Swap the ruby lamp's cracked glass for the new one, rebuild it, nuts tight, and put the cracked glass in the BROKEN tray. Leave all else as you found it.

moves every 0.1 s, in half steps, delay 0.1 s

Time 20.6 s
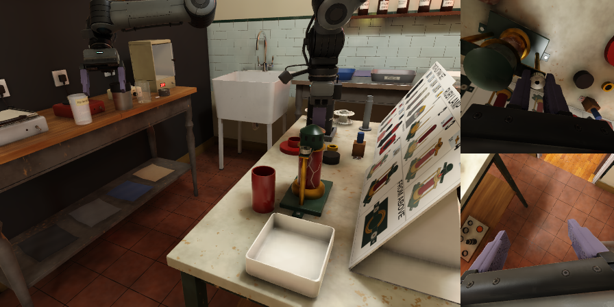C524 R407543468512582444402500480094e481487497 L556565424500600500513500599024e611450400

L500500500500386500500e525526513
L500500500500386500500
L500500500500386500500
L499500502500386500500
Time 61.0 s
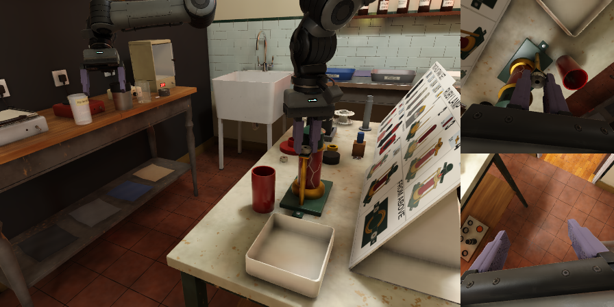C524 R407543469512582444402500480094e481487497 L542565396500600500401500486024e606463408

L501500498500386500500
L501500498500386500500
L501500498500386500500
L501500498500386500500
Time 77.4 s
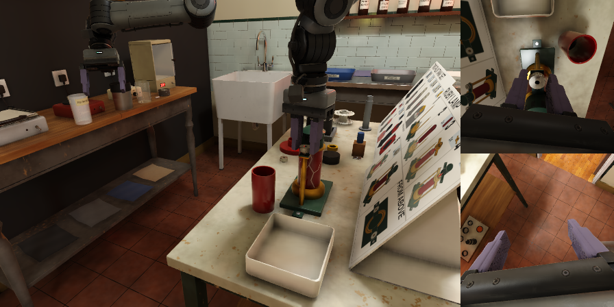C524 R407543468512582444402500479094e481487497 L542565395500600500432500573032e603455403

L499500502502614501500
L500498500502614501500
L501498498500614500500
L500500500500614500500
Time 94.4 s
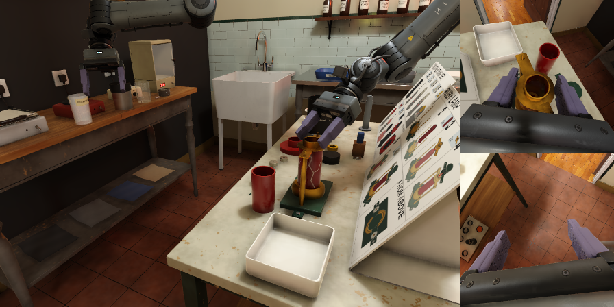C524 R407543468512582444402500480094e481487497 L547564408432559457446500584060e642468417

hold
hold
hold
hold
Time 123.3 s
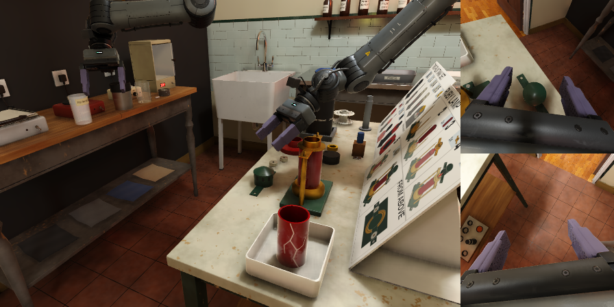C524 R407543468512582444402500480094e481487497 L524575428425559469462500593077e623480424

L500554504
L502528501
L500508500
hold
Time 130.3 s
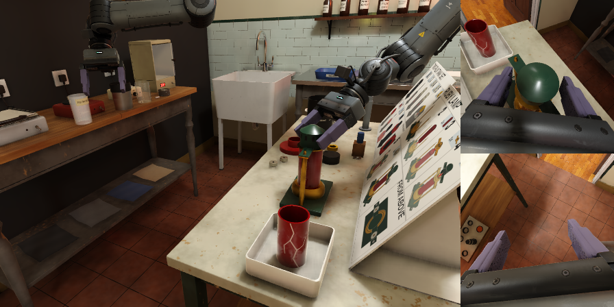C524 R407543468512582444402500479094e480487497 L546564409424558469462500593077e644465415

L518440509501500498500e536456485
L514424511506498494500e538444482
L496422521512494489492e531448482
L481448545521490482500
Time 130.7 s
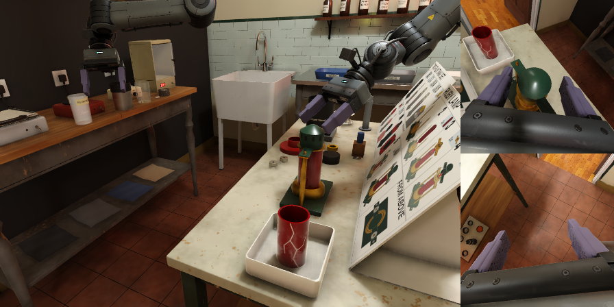C524 R407544468512582444402500479094e480487497 L549553410426560470462499592077e650457413

L471484567527486477481
L465520577529484473500
L465548580528482471471
L468562579529478469500
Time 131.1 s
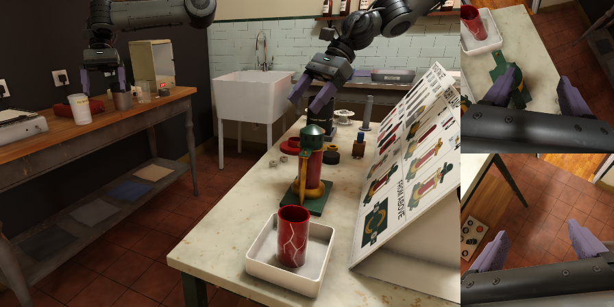C524 R407543468512582444402500479094e481488498 L543548424440576476452489587061e646455410

L471568574528476468493
L476572568526478467500
L480578565524478466500
L484584559523474465500
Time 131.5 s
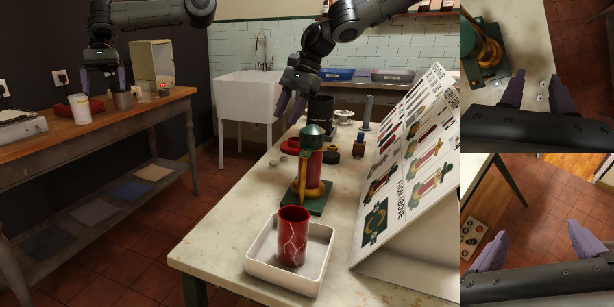C524 R407543468512582444402500480094e481488498 L537563440464592485435486575040e627469413

L487588551520474465500
L493592541519476467500
L497590531515480469500
L500574519508488479500
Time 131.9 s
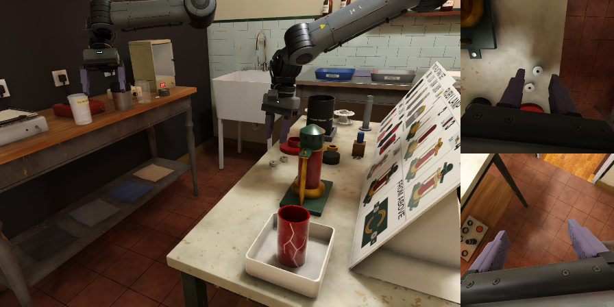C524 R407543468512582444402500480094e481488498 L533583451490599496419494559040e607484427

L500554507503494492500
L504528498
L503508499500500500500
hold
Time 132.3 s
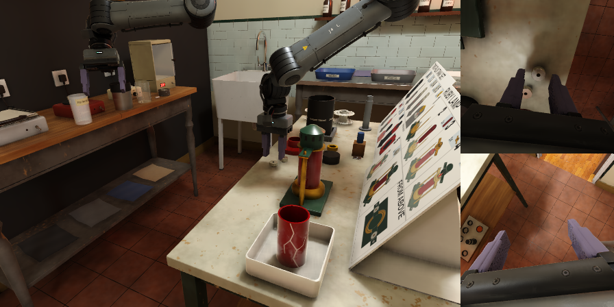C524 R407543468512582444402500480094e481488498 L533595454500600500415500553040e598487435

hold
L500516500
L501530503
L500528504
L500520500
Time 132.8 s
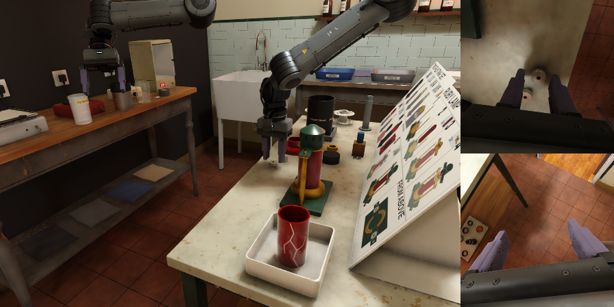C524 R407543468512582444402500480094e481488498 L534599454500600500415500553040e596488437

L501514498
L500510500
L500504500
hold
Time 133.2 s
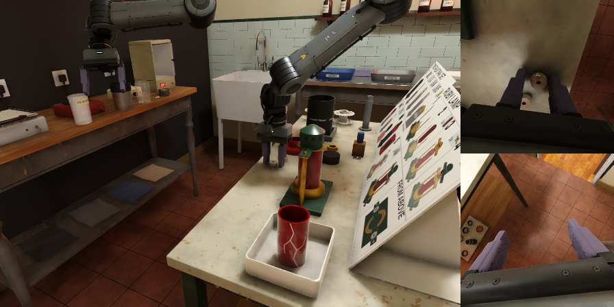C524 R407543468512582444402500480094e481488498 L534602454500600500415500553040e595488438

L500500500500500500480
L500500500
hold
hold
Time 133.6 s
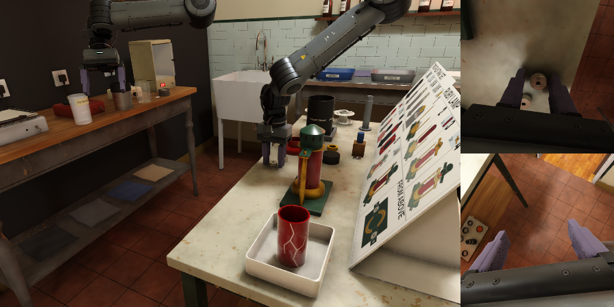C524 R407543468512582444402500479094e481488498 L533602454500600500415500553040e595488438

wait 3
L500500500500500500495
hold
hold
L500488500
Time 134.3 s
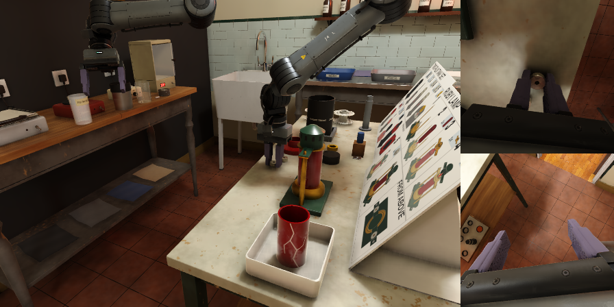C524 R407543468512582444402500479094e481488498 L534602454500600500415500553024e595488438

L500472500500498500500
L500448496500486500500
L501426491501468498500
L502416482501438498500
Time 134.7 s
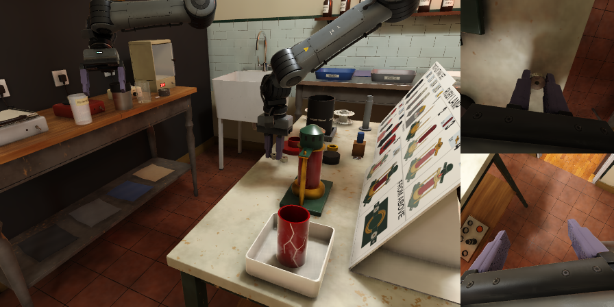C524 R407543468512582444402500479094e481488498 L534593454500600500411500546024e598488435

L503414476500412500500
L507418467500400500500
L506428457501402498500
L505446458501418498500
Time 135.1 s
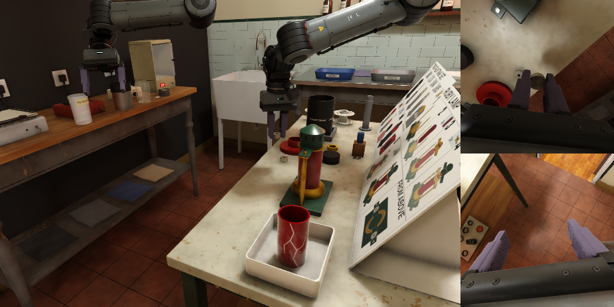C524 R407543468512582444402500479094e480488498 L535575447499600500402499482024e609490437

L504460467499434497500
L505466470499442497500e493502507
L504466464500440500500e493470448
L504462453500430500500e491440399
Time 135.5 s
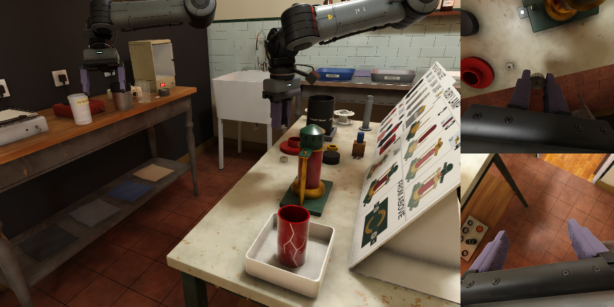C524 R407543469512582444402500480094e480487497 L535565440500600500423500436024e610492441

L510458440501418498500e494430399
L510458435503408499500e498434418
L512458429503402499500e503440433
L512462422501398498500e505436437
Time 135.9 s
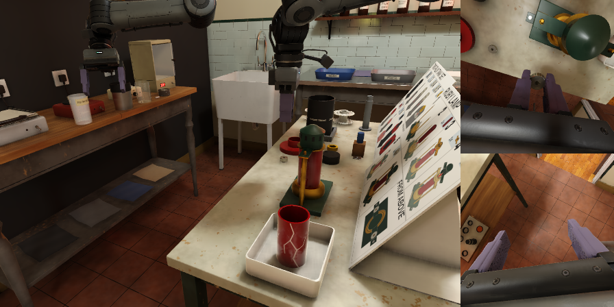C524 R407543468512582444402500479094e480487497 L537556426500600500478500402024e609478421

L511466419500398500500e504428438
L511476419500398500500e505426444
L512488418500398500500e500430452
L510516421500402500500e496450469
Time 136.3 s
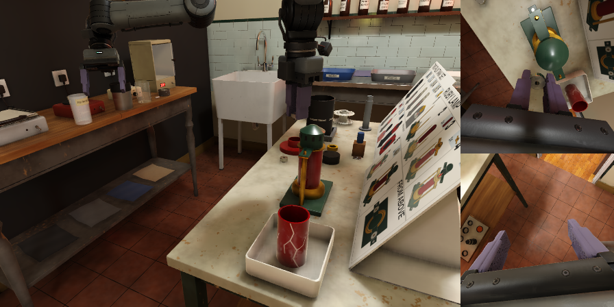C524 R407543468512582444402500479094e480487497 L540550408500600500554500416024e610463407

L509542430500410500500e494490494
L506556457499438502500e492518512
L502558482499468502500
L499536494499488502500
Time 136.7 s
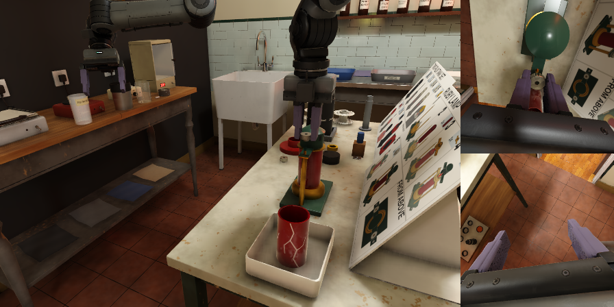C524 R407543469512582444402500480094e480487497 L542561395500600500592500460024e607460406

L500512500500496500500
L500500500
hold
hold
L500500500
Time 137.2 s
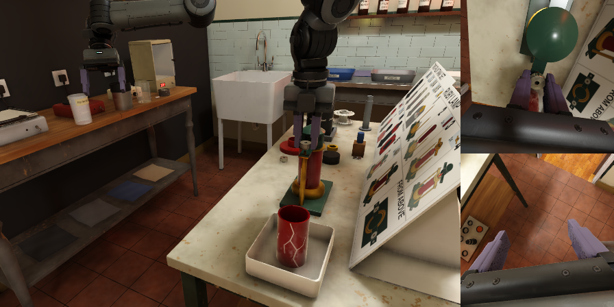C524 R407543468512582444402500479094e480487497 L542563395500600500592500462024e607461406

L500502500
L501504503
L501506503
L499508502
L500508500
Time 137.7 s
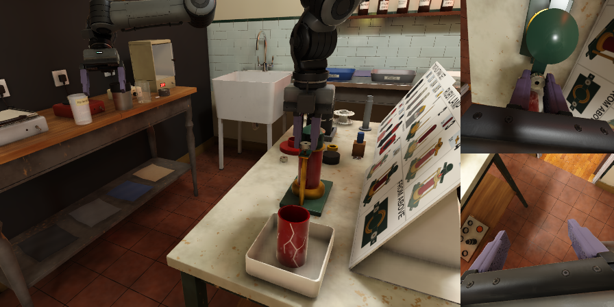C524 R407543468512582444402500479094e480487497 L542563396500600500592500462024e607461407

L500508500
hold
L500502500
hold
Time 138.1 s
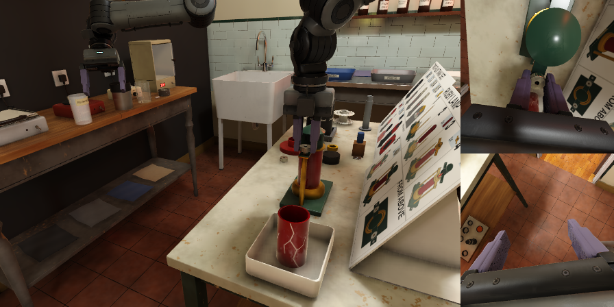C524 R407543468512582444402500479094e480487497 L542565396500600500592500461024e606462407

hold
L500502500500548500500
L500502500500596500500
L500502500500612500500e487470482
L500502500500612500500
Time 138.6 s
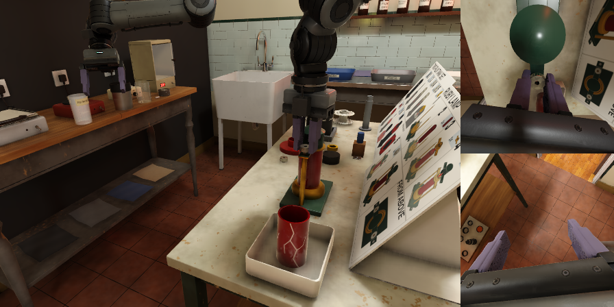C524 R407543468512582444402500479094e480487497 L542565396500600500565500424024e605458405

L499502502500612500500
L499502502500612500500
L499502502500614500500e480468487
L499502502500612500500
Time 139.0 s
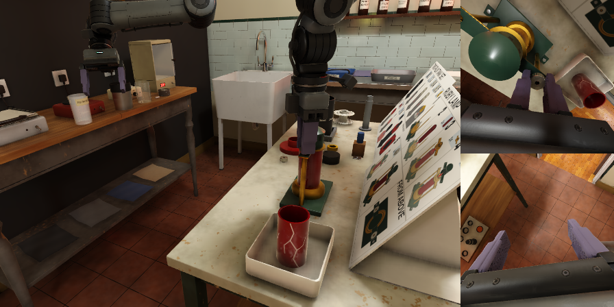C524 R407543468512582444402500479094e480487497 L542565395500600500483500401024e601452402

L499502502500612500500
L499502502500612500500e477468492
L499502502500612500500
L501502503500612500500e483478496
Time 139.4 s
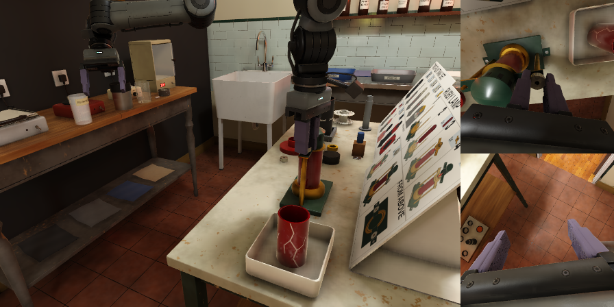C524 R407543468512582444402500480094e480487497 L542565395500600500420500440024e597446400

L501502503500612500500e489486498
L501502503500614500500e496496500
L501502503500612500500e500500500
L501502503500612500500e500500500
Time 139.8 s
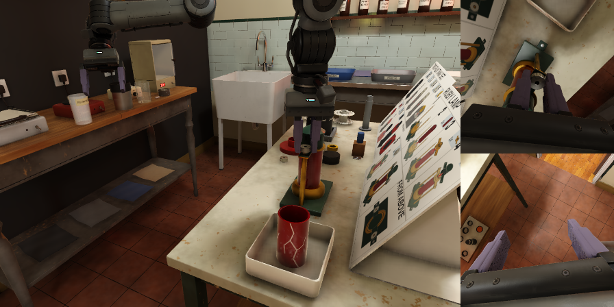C524 R407543468512582444402500479094e480487497 L542565395500600500403500523024e594443400

L501502503500612500500e500502500
L501502503500612500500e502504501
L501502503500612500500e502504501
L501502503501612498500e502502501
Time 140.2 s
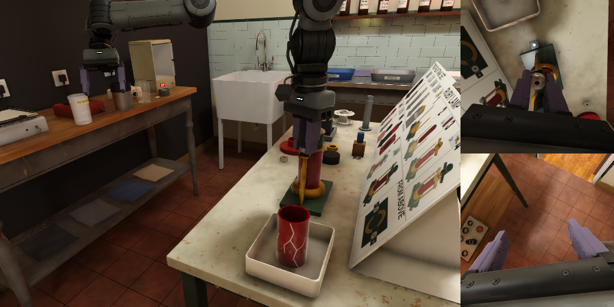C524 R407543468512582444402500480094e480487497 L541565395500600499464500593024e594443400

L502502501501612498500e500502500
L502502501500612500500e500500500
L502502501500612500500e497498501
L502502501501604498510
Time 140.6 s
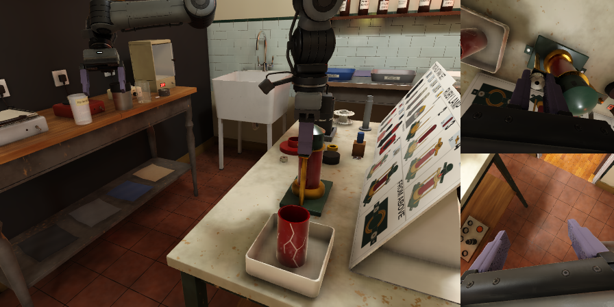C524 R407543468512582444402500480094e480487497 L542565395500600500538500592024e594443400

L502502501500566500508
L502502501500522500500
hold
hold
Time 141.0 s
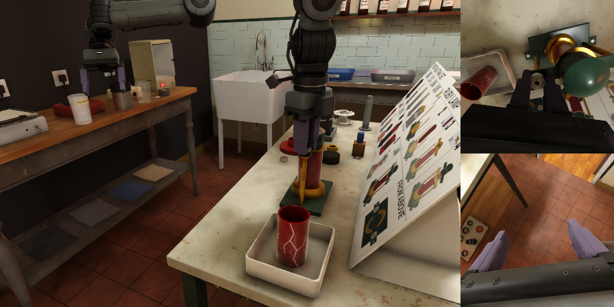C524 R407543468512582444402500479094e480487497 L542565396500600500579500562033e592441400

hold
L498498499500492500500
L498498499500452500500
L501500498500412500500
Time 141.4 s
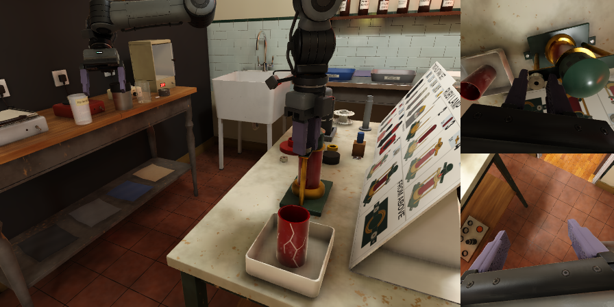C524 R407543468512582444402500479094e480487497 L542565396500600500577500564032e592441400

L502502501500394500500
L500500500500390500500
L498500499500392500500
L501500498500392500500
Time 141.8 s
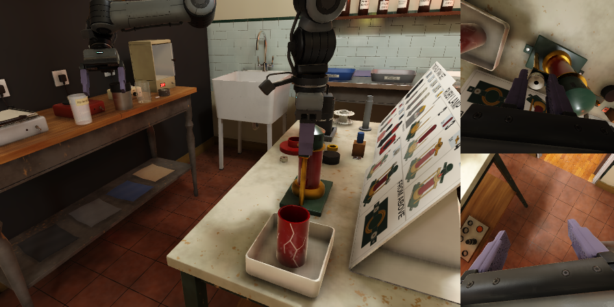C524 R407543468512582444402500479094e480487497 L542565396500600500512500599032e598447401

L500500500500390500500
L500500500500390500500
L500500500500392500500
L500500500498392499500
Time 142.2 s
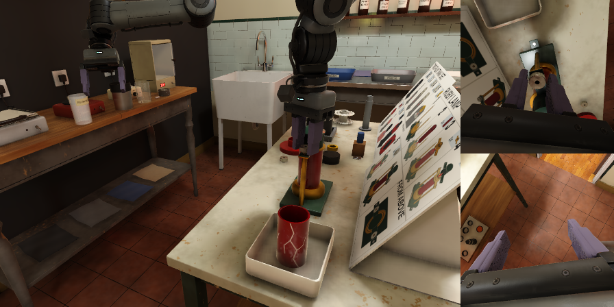C524 R407543468512582444402500479094e480487497 L542565396500600500426500567032e604456404

L500500500498392499500
L500500500500392500500
L501502498500390500500
L500502500500392500500
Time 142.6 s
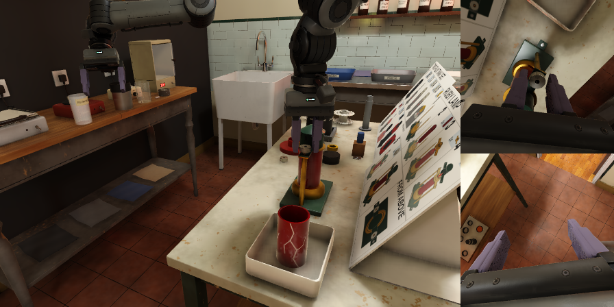C524 R407543468512582444402500480094e480487497 L542565395500600500400500501032e606461406

L499500502500392500500
L500500500500390500500
L500500500500392500500e506520513
L500500500500392500500
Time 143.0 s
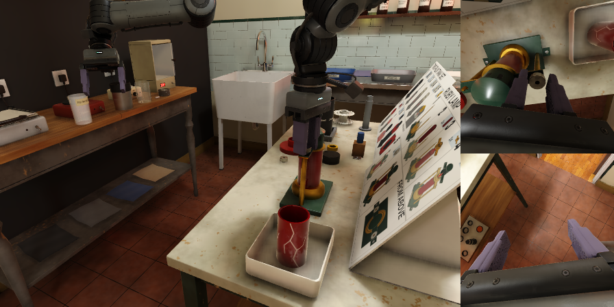C524 R407543468512582444402500480094e480487497 L542565395500600500433500426032e608467410

L498498499500390500500
L500500500500390500500
L500500500500392500500
L500500500500392500500
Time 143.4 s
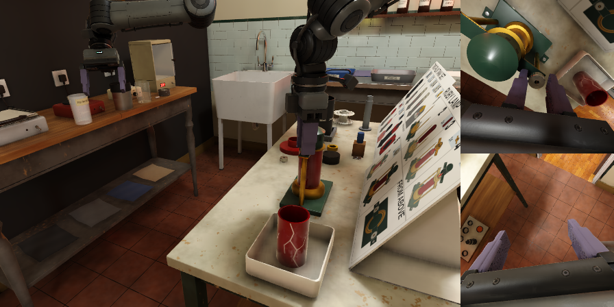C524 R407543468512582444402500479094e480487497 L542565395500600500511500401032e609472414

L500500500500392500500
L500502500500392500500
L500502500500390500500
L499500502500398500489
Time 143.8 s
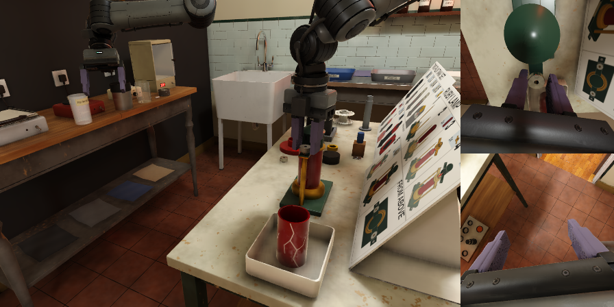C524 R407543468512582444402500480094e480487497 L542565395500600500581500442032e609477420

L500500500500438500500
hold
hold
L501498498498500499494
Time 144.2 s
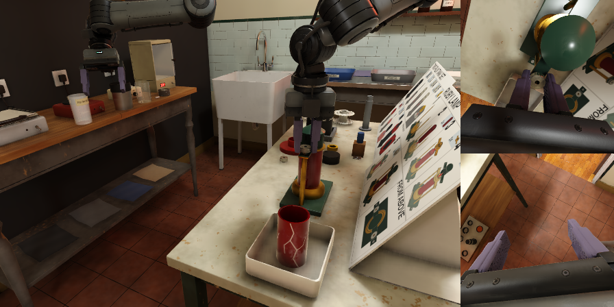C524 R407543468512582444402500480094e480487497 L542565395500600501599500487024e609480423

hold
hold
L501500498500548500500
L501500498500594500500
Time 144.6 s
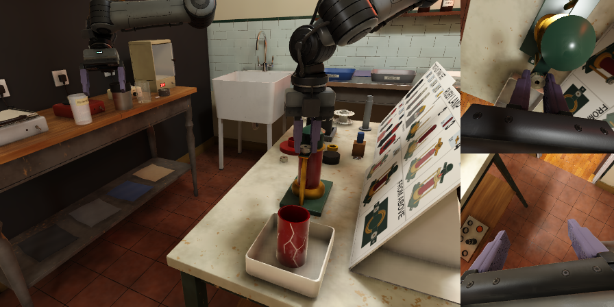C524 R407543468512582444402500479094e480487497 L542565395500600500599500488024e609480423

L501500498500608500500e503472469
L501500498500610500500
L501500498500610500500
L501500498500610500500
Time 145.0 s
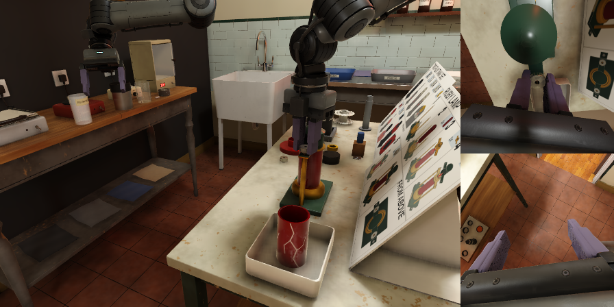C524 R407543468512582444402500479094e480487497 L542565395500600500562500422024e609475417

L501500498500610500500
L501500498498610499500
L501498498498610499500
L501498498500610500500
